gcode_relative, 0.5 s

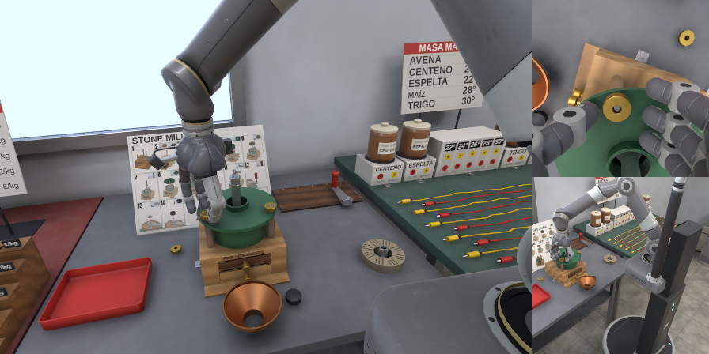R 489 372 187, 2 1 -100, 94 33 3, 43, tips 0 -33 175, 30 33 178, 0 33 178, -30 33 178. Base. Camera -80 323 533, 89 -13 -44, -16 -99 -3

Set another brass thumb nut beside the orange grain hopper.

G91 G1 X-3.9 Y3.7 Z0.6 A-0.1 B-0.5 C-2.6 S43.1
M100 (thumb) 0.0 1.4 -0.1
M100 (index) 0.0 -1.6 0.0
M100 (ring) 0.0 -1.6 0.0
